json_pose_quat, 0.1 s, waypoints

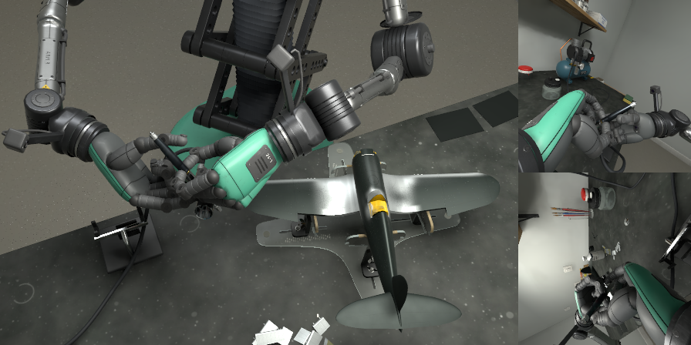R 608 150 188, -34 89 32, 54 46 -71, 40, tips 15 9 125, 14 85 125, 6 43 74, -10 41 66, -22 39 60. L 612 140 177, 17 -86 -47, -98 -10 -17, 0, tips 20 -35 106, 19 -54 107, 6 -45 63, -10 -43 55, -22 -42 50. Camera 924 389 748, -52 -22 -83, -39 92 0
{"right": {"position": [0.608, 0.150, 0.188], "rotation": [0.798, -0.500, -0.303, -0.147], "gripper": 0.040, "thumb": [0.015, 0.009, 0.125], "index": [0.014, 0.085, 0.125], "middle": [0.006, 0.043, 0.074], "ring": [-0.010, 0.041, 0.066], "little": [-0.022, 0.039, 0.060]}, "left": {"position": [0.612, 0.140, 0.177], "rotation": [0.286, 0.608, -0.605, 0.426], "gripper": 0.000, "thumb": [0.020, -0.035, 0.106], "index": [0.019, -0.054, 0.107], "middle": [0.006, -0.045, 0.063], "ring": [-0.010, -0.043, 0.055], "little": [-0.022, -0.042, 0.050]}}

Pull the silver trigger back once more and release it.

{"right": {"position": [0.602, 0.147, 0.202], "rotation": [0.802, -0.492, -0.307, -0.144], "gripper": 0.041, "thumb": [0.015, 0.009, 0.124], "index": [0.015, 0.084, 0.126], "ring": [-0.010, 0.041, 0.065], "little": [-0.021, 0.039, 0.060]}, "left": {"position": [0.611, 0.136, 0.176], "rotation": [0.289, 0.609, -0.607, 0.420], "thumb": [0.021, -0.055, 0.094], "index": [0.024, -0.036, 0.093], "ring": [-0.011, -0.043, 0.056], "little": [-0.022, -0.042, 0.051]}}
